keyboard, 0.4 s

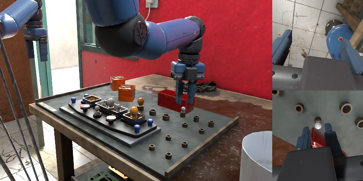R 164 250 704, 0 100 0, -99 0 -12, 28. L -428 175 1002, 0 100 0, 79 0 -61, 94. Base. Camera 320, 1 30 95, 100 -3 0

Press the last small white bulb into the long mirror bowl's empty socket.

R> f8
